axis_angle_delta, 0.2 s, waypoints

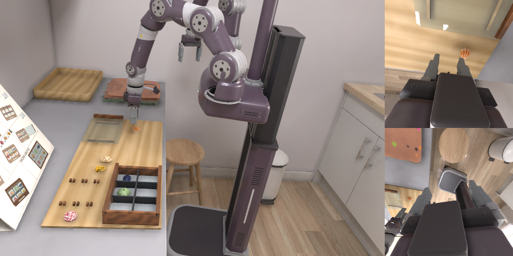R 237 -379 1075, 0 0 -100, -83 -56 0, 94. L 413 40 898, 1 1 -100, 16 -99 -1, 46. Base. Camera 118 1144 1488, 3 -88 -47, -99 -10 12

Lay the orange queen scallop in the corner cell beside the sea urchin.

right position: 0.0 0.0 0.0
left position: 0.8 -4.9 -0.4; rotation: -0.99 -0.09 -0.07 0.7
base: 0.0 0.0 0.0
